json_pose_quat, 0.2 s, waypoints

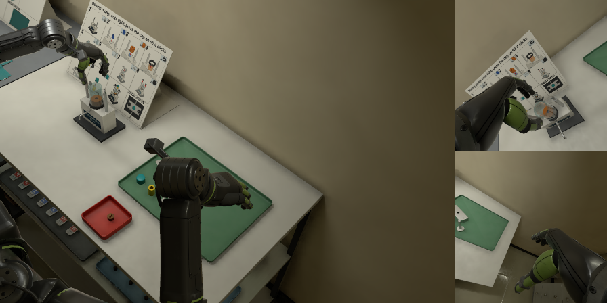R 418 -324 1228, 0 0 -100, 100 0 0, 96, tips 15 -12 123, 21 106 124, 4 106 125, -13 107 122, -28 104 102. L 547 402 1018, 0 0 -100, -99 -14 0, 55, tips 15 -12 125, 24 -81 126, 7 -82 126, -10 -40 63, -21 -39 58. Base. Camera 9 -709 2017, 50 46 -74, 75 -65 11
{"right": {"position": [0.418, -0.324, 1.228], "rotation": [0.001, -0.707, -0.707, 0.000], "gripper": 0.096, "thumb": [0.015, -0.012, 0.123], "index": [0.021, 0.106, 0.124], "middle": [0.004, 0.106, 0.125], "ring": [-0.013, 0.107, 0.122], "little": [-0.028, 0.104, 0.102]}, "left": {"position": [0.547, 0.402, 1.018], "rotation": [0.000, -0.754, 0.657, -0.001], "gripper": 0.055, "thumb": [0.015, -0.012, 0.125], "index": [0.024, -0.081, 0.126], "middle": [0.007, -0.082, 0.126], "ring": [-0.010, -0.040, 0.063], "little": [-0.021, -0.039, 0.058]}, "base": [0.000, 0.000, 0.000]}

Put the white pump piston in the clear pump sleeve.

{"right": {"rotation": [0.001, -0.707, -0.707, 0.001]}, "left": {"position": [0.545, 0.364, 1.033], "rotation": [0.000, -0.730, 0.683, -0.001], "gripper": 0.054, "thumb": [0.015, -0.013, 0.125], "index": [0.024, -0.082, 0.126], "middle": [0.007, -0.081, 0.126], "ring": [-0.010, -0.040, 0.065], "little": [-0.021, -0.039, 0.059]}}
